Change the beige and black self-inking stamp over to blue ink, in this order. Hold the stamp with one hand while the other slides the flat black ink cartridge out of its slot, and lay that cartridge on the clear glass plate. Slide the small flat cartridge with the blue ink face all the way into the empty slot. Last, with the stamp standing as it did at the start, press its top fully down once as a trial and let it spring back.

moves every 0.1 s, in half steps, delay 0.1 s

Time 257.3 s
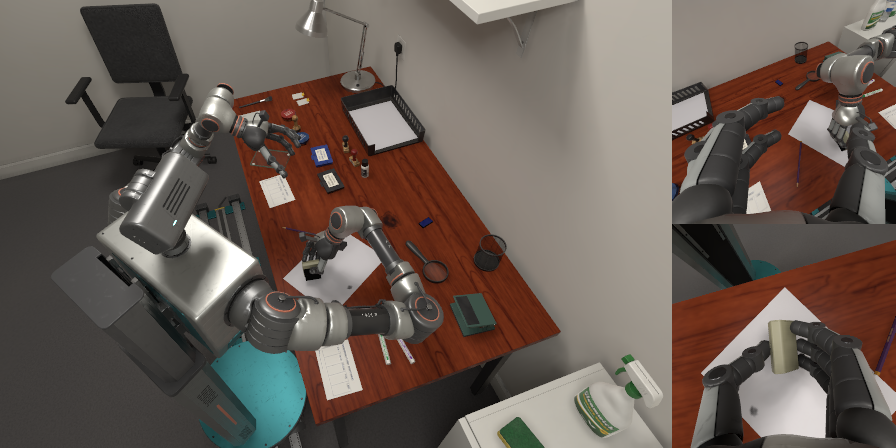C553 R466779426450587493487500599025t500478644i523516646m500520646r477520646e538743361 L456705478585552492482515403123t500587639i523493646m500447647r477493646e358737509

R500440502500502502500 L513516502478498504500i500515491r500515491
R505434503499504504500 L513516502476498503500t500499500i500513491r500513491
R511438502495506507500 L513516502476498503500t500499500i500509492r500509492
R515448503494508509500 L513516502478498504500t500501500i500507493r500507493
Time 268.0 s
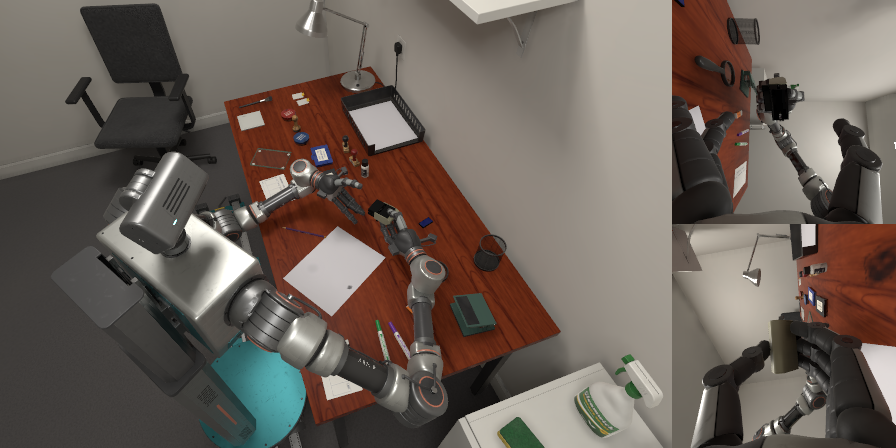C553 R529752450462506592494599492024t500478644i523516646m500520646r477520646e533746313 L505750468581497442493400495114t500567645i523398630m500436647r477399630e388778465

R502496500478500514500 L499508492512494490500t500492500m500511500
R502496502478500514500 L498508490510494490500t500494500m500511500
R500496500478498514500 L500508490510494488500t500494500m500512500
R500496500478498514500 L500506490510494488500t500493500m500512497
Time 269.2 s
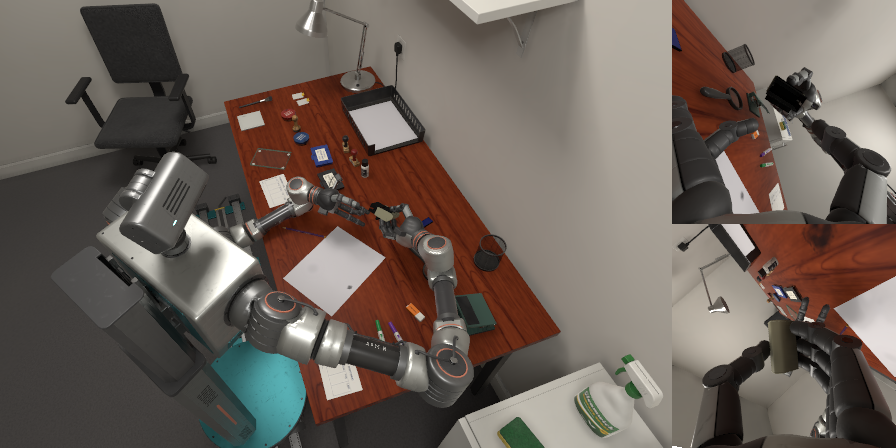C553 R529751450455535582464577447024t500478644i523516646m500520646r477520646e544723319 L505755462588490453472409468057t500540638i523398630m500464636r477399631e384785452

R500498500478500514500 L500508490512494490500t500499497
R500496502478498514500 L500508492512494490500t500495499i500501500m500506499r500499499
R502496502478498514500 L500508492510494490500t500501498i500500499m500498501r500498498
R500498502480500512500 L500512488508494490500t500501497m500498500r500497497
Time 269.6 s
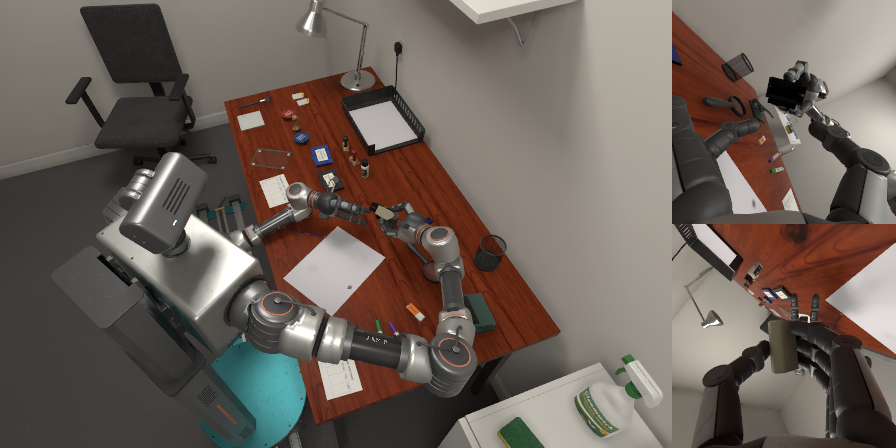C553 R529750450450543575456563435024t500478644i523516646m500520646r477520646e546718323 L505756460589487456467415458050t500536637i523398630m500468635r477400631e384787448

R502502500500500500500 L502502502500500500500t500502497m500495501
Li500500501
R502500502
L502502502i500500501
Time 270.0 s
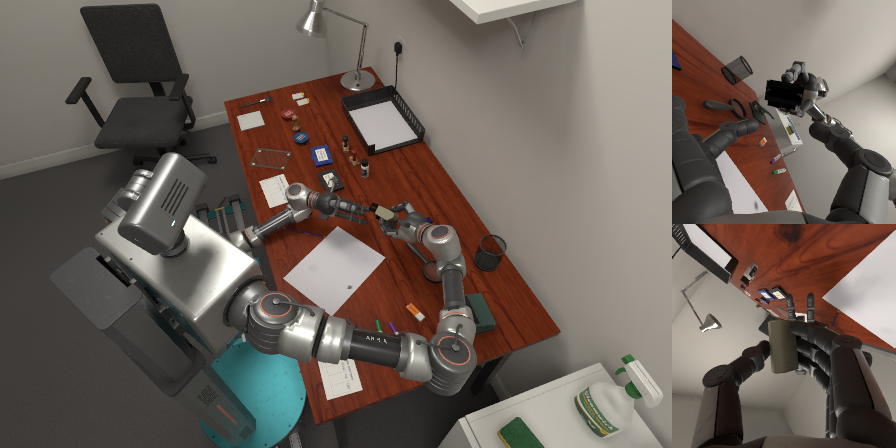C553 R529750449449544574456561434024t500478644i523516646m500520646r477520646e547718324 L505756460589486456466416457055t500537634i523397629m500464636r477400632e384787447

hold
L502502502
L502494502
L500488502
L498484500
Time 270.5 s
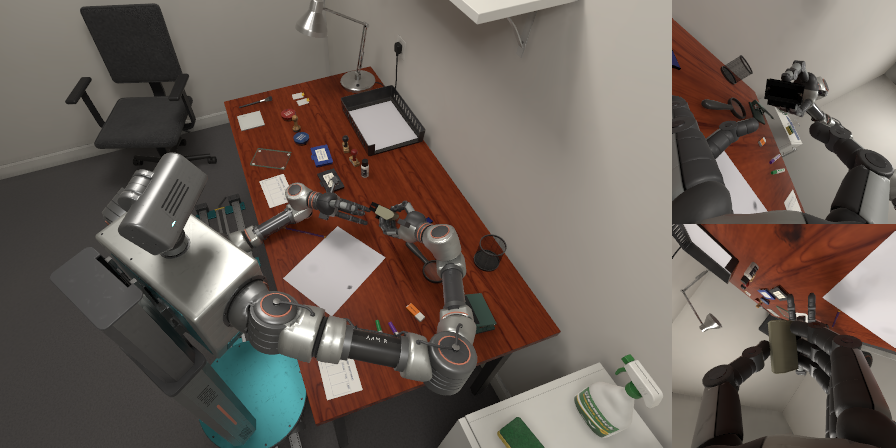C553 R529750450449544574456561434024t500478644i523516646m500520646r477520646e547718324 L505755460589486456466416458055t500538634i523398630m500464636r477400632e384787447

L496488499
hold
hold
hold
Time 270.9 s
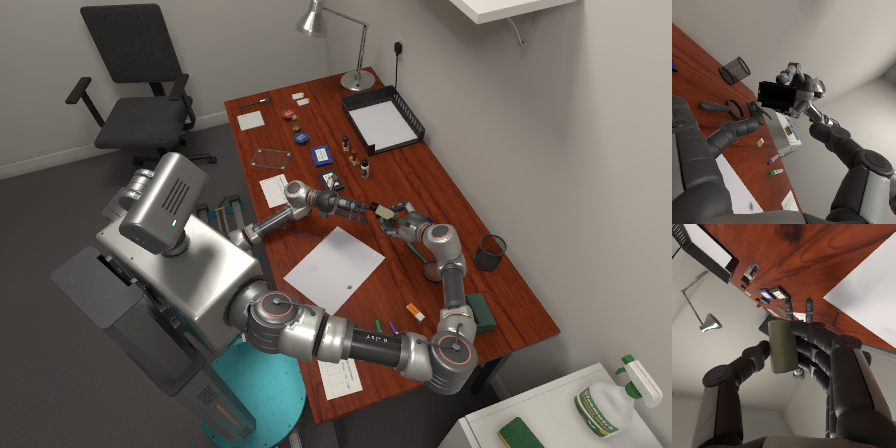C553 R529750450449544574456561434024t500478644i523516646m500520646r477520646e547717324 L505753460589486456466416457055t500538634i523398630m500464636r477400632e383787448

Rt500525490m500481492r500481493 L500500500
R500494498e500494498 L500492500e500494500
R500480500e500480498 L500480500e500480500
R500464500e500466500 L500464500e500466500
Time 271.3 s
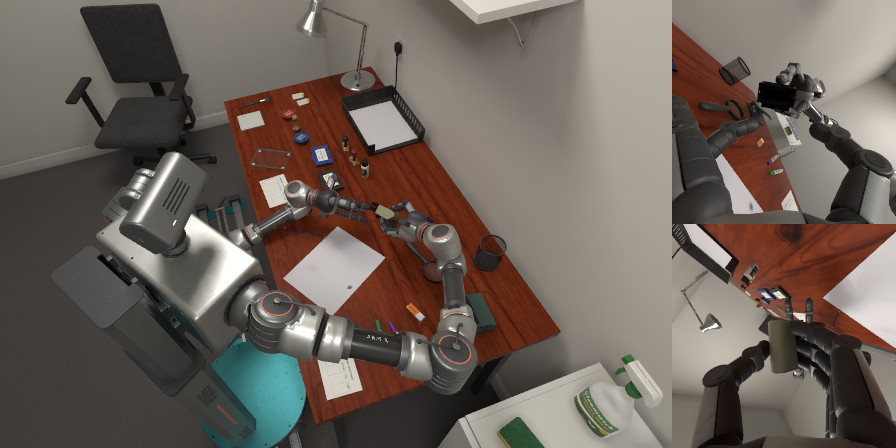C553 R530750450449544574456561434025t500477644i523516646m500520646r477519646e547717324 L505752460589486456466416458055t500538634i523398630m500464636r477400632e383786448

R498452500e500458500 L498452500e500458502
R498448500e500454498 L498448500e501456504
R500452500e500456500 L500454500e500458502
R502460500e500460500 L502460500e500460500
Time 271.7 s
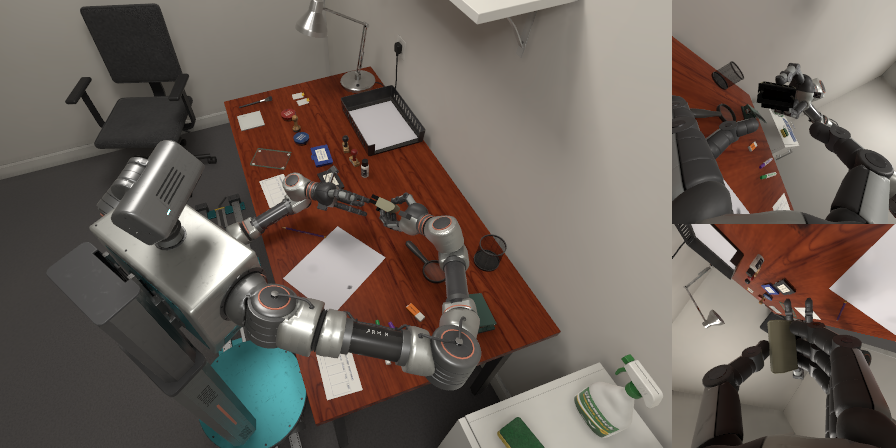C553 R529740450449544574456561434025t500477644i523516646m500519646r477519646e547708324 L504743460589486456466416458055t500538634i523398630m500464636r477400632e384778449

R502466500e500462500 L500468500e500462498
R500480500e500470500 L500480500e497466494
hold
hold
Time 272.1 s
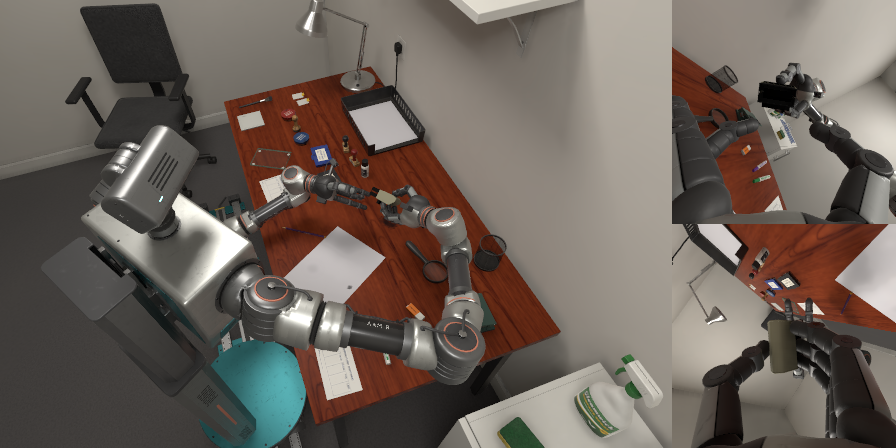C553 R530733450449544574456561434025t500477644i523516646m500519646r477519646e547700324 L505736460589486456466416457055t500538634i523398630m500464636r477400632e383770448

hold
L500498500
hold
L500504498
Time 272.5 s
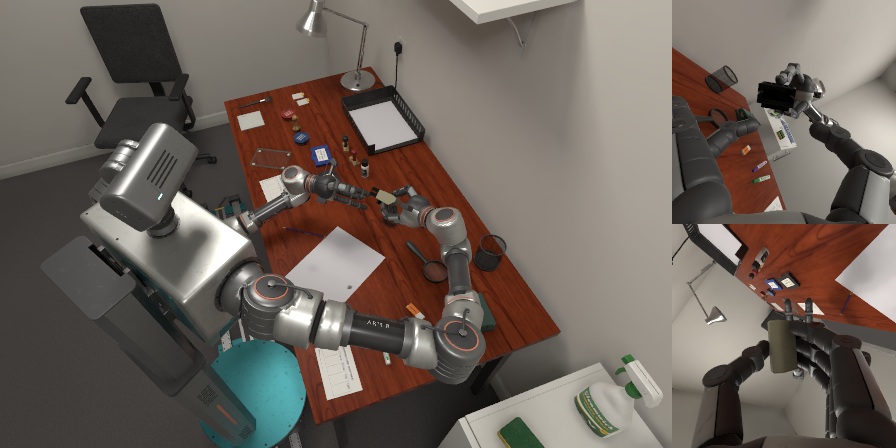C553 R530733450449544574456561434025t500477644i523516646m500519646r477519646e547700324 L505736460589486456466416458055t500538634i523398630m500464636r477400632e383769448

R500498500496500503500 L501514496502498498500
R500498500493500505500 L503520493504498497500
R500498500493500505500 L503520493504498497500
L501516494504500497500
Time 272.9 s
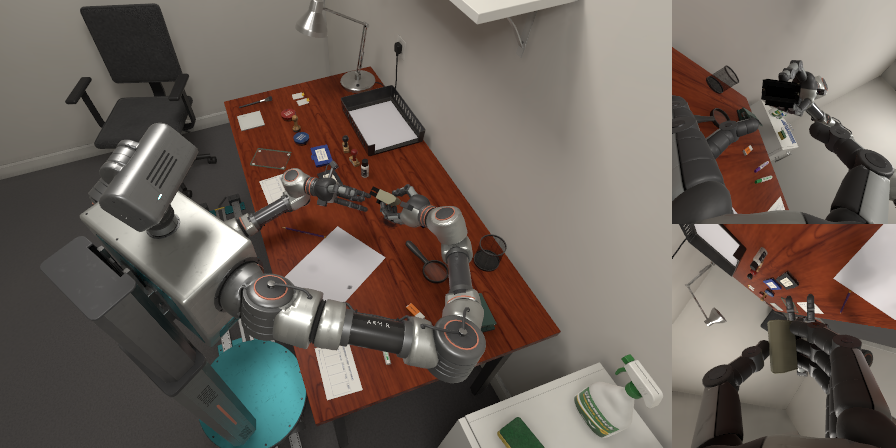C553 R529733450448545573455558432025t500477644i523516646m500519646r477519646e547700325 L505738460589486457466417456055t500538634i523398630m500464636r477400632e383770446

R500500500498500500500 L499508496502500498500
R500500500
hold
hold
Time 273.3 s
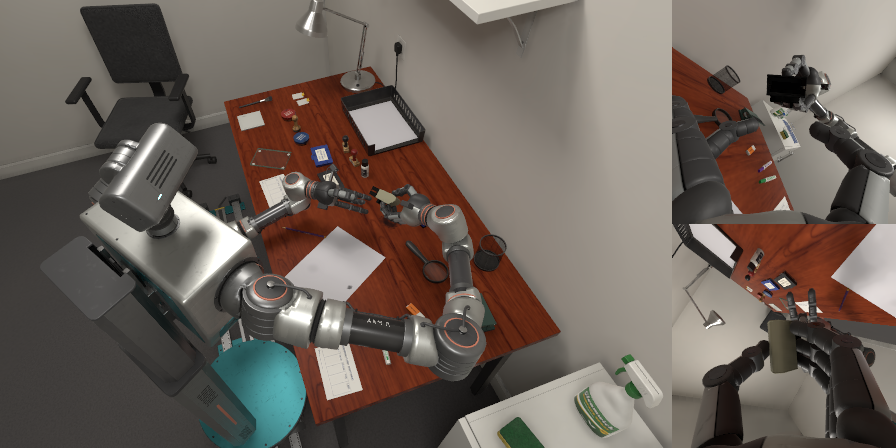C553 R529733450448546572454556431025t500477644i523516646m500519646r477519646e547699325 L505740459589485457465418455055t500538634i523398630m500464636r477400632e383770445

L521496494t500498500m500502500r500498498
L542492486t500494499i500501501m500509498r500499499
L547490481t500497499i500500499m500503499r500498498
L543490482t500493498i500502502m500510497r500499499
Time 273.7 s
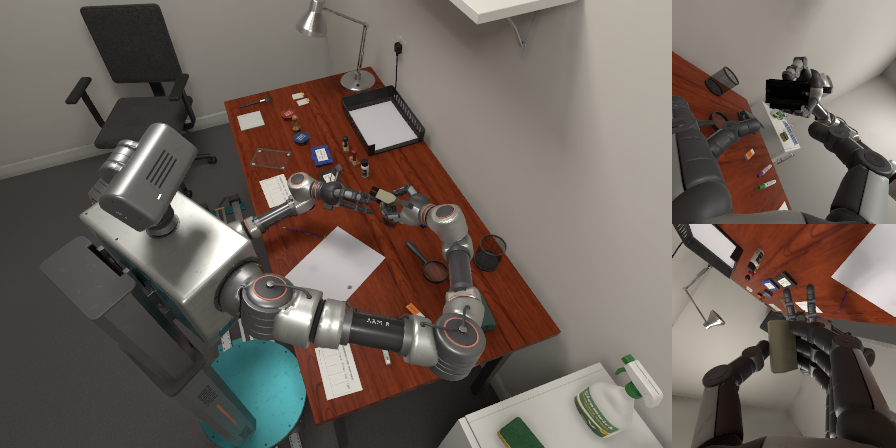C553 R529733450448546572454556431025t500477644i523516646m500519646r477519646e547699325 L511739457589485457464418455049t500535634i523398630m500468635r477401632e387769445

L536494487t500490496i500505504m500514495r500502502
L528494489t500489496i500506505m500516494r500505504
L522496488t500505500i500496497m500492500r500496496e512492510
L520496488m500486502r500495496e509492515
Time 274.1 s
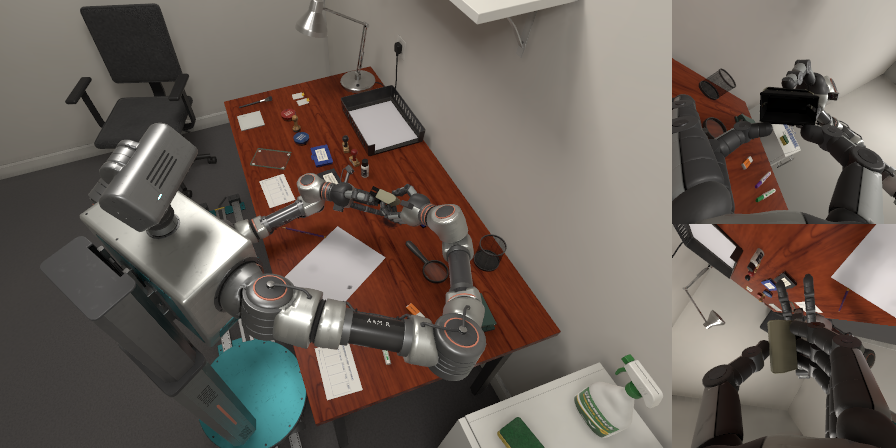C553 R529733450448546572454556431025t500477644i523516646m500519646r477519646e547699325 L518738454589485457464418455026t500526630i523403634m500482630r477404635e393766444

L511498496i500495496r500493494
Lt500507501i500496497m500490501
Rt500528488m500484493r500483493 Lt500506501m500496500
L502500500t500503501
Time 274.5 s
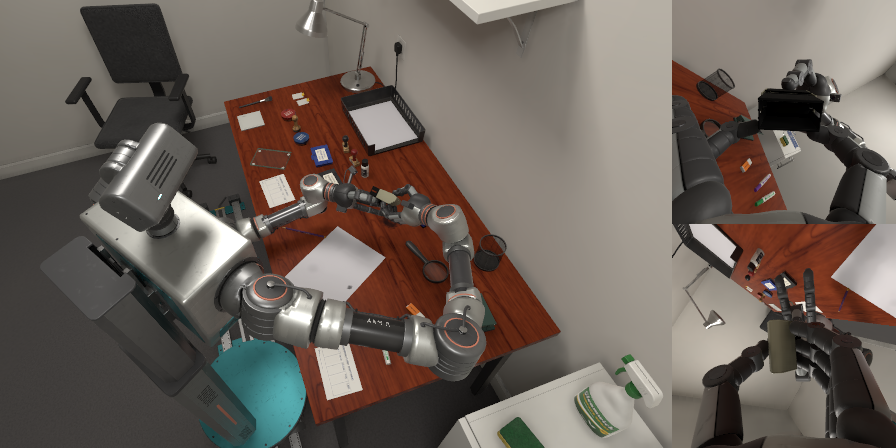C553 R530733450448546572454556431025t500476645i523515646m500519645r477518646e547699325 L520737453589485457464418455051t500535631i523398630m500466633r477398629e394765446

Lt500497498i500499499m500503498
Lt500493498m500506498
Lt500494497
Lm500505499
Lt500503501m500505500
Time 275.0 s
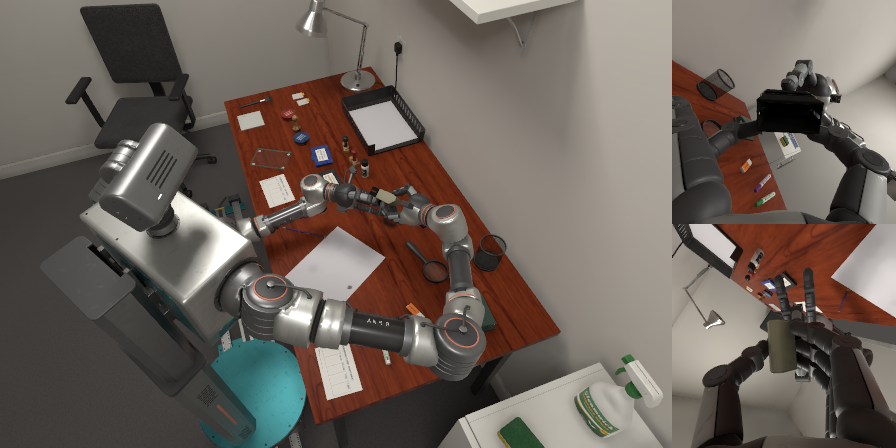C553 R529733450448546572454556431025t500477645i523515646m500519645r477518646e547699325 L520737453589485457465418455045t500532630i523399630m500470631r477397629e394765446

Lm500505500
Lt500503502m500505500
Lm500502500
Lt500496499i500500499m500505498r500501501
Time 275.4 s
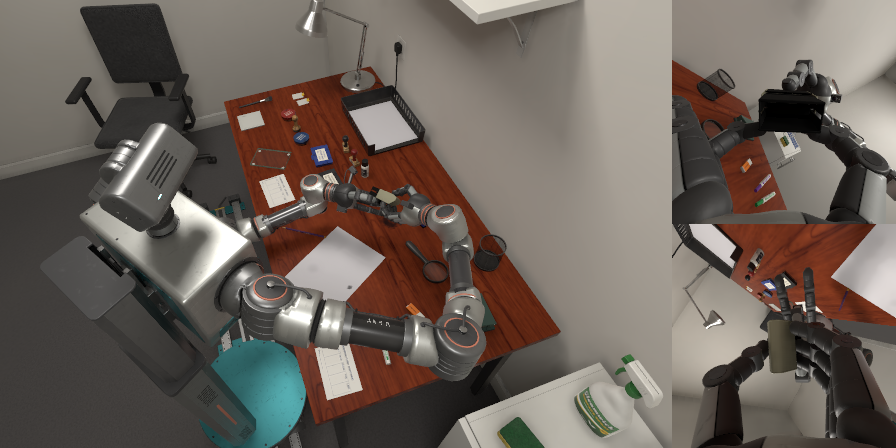C553 R529733450448546572454556431025t500477645i523515646m500519645r477518646e547699325 L520737453589485457465418455042t500535631i523399631m500475631r477397629e394765446

Li500501501r500502502
Lt500495497i500501501m500505497r500503503
Li500501500
Li500501500m500506498r500503502
Li500501501m500507498r500503502
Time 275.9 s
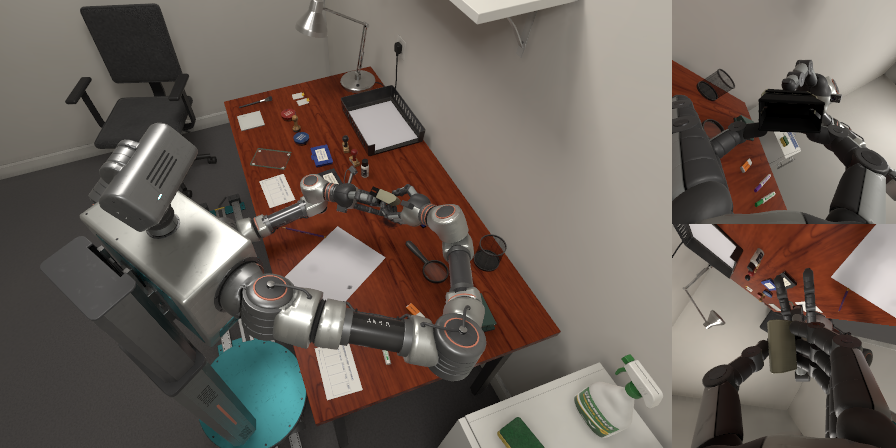C553 R530733450448546572454556431025t500477645i523515646m500519645r477518646e547699325 L520737453589485457465418455040t500533630i523401632m500475630r477400631e394765446

Lt500496499i500505504m500508498r500503502
L500500498t500495498m500509497r500505504
L497502496t500494498i500504503r500506504
L497504494i500503502m500510497r500506504
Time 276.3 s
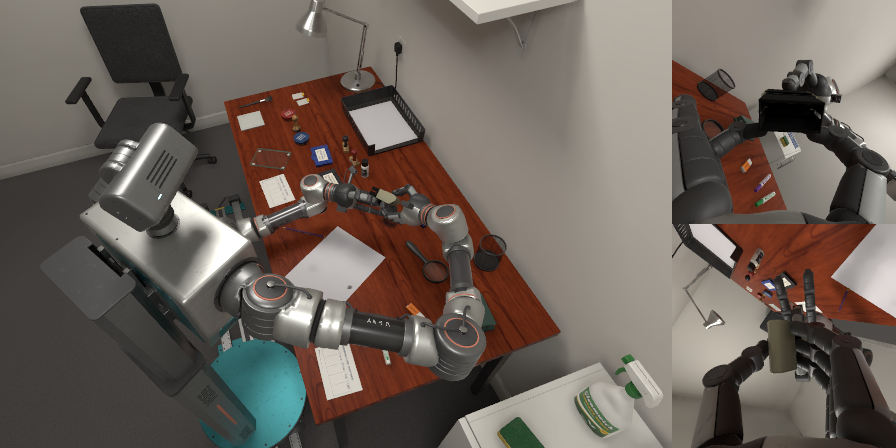C553 R529733450448546572454556431025t500477645i523515646m500519645r477518646e547699325 L520737453589485457465418455040t500533629i523405636m500476630r477404634e394765446

L495506493t500493498i500503502m500511496
L492506491t500493497i500503502m500512495r500503502
L492508491t500492497i500504502m500513495r500503502
L490508492i500504502m500513494r500504503
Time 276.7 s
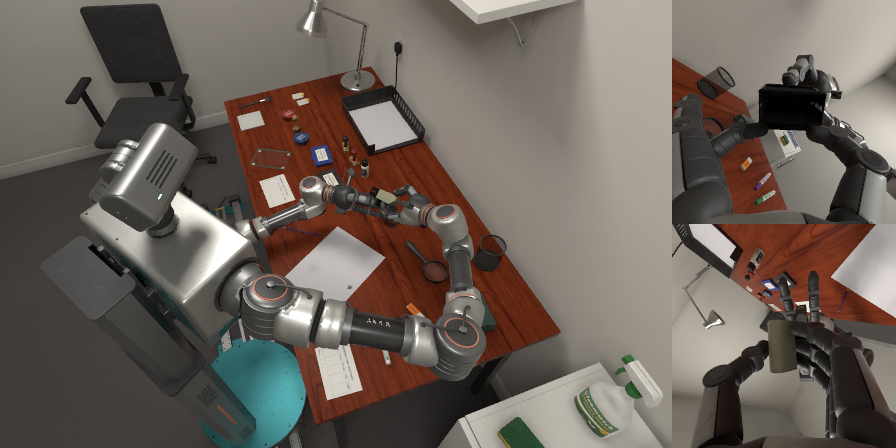C553 R529733450448546572454556431025t500477645i523515646m500519645r477518646e547699325 L519739451589485457465418455040t500533629i523408638m500476630r477409638e393766445

L483510495t500491497i500504502m500514494r500504502
L473512499t500490496i500504502m500515493r500504502
L465516500
L464516501t500489496i500504502m500517492r500502501
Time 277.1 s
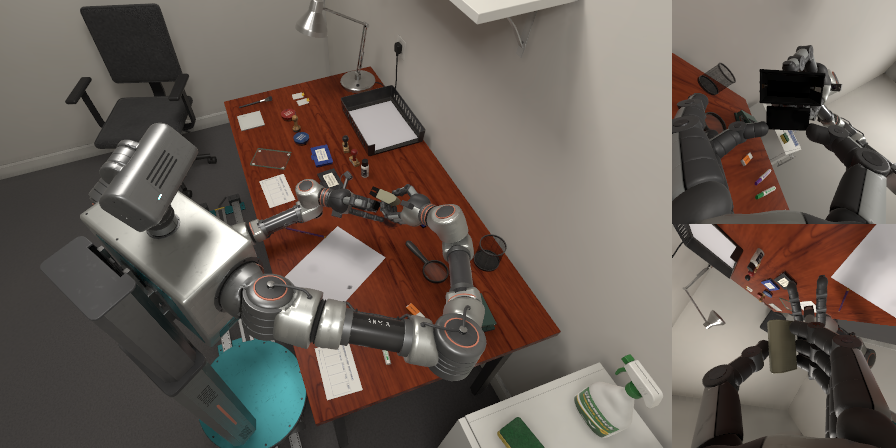C553 R530733450448546572454556431025t500477645i523515646m500519645r477518646e547699325 L515741450589485457465418455040t500533630i523413640m500476630r477414641e389768443

L476510501i500503502r500502502
L492504500498502500500t500488495i500503502m500518491r500503502
Li500503502m500519491r500504502
hold
